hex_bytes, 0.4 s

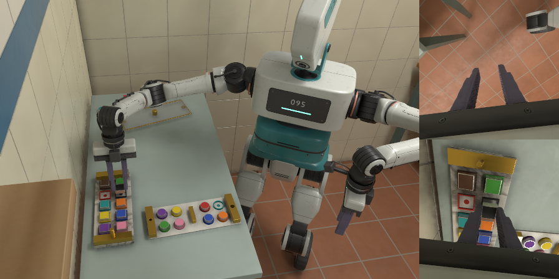R -255 962 886, 3 98 -17, 98 0 19, 29. L 430 901 705, 0 100 0, 35 0 94, 38. Base. Camera 1014, 3 64 76, 100 -5 0

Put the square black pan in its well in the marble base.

81D80D8B3800800800DA0800800800800800800B42800800800
